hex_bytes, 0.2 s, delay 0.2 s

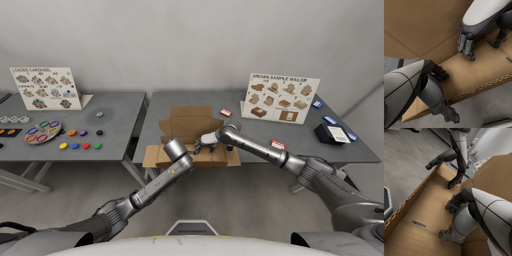R 78 704 416, -2 100 1, -99 -2 13, 56, tips 13 14 134, 25 89 136, 7 85 135, -11 86 131. L -60 692 348, 4 98 -21, 15 -22 -96, 96, tips 9 6 134, 25 -106 136, 6 -106 134, -11 -107 132. Base. Head 0 50. Camera 722, 0 77 64, 100 0 0

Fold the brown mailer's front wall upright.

800800800800800800A328008008007FD7EF8008058138008008008008008008008008008001E58057EB7FD800800800800800800800800800800800800800800
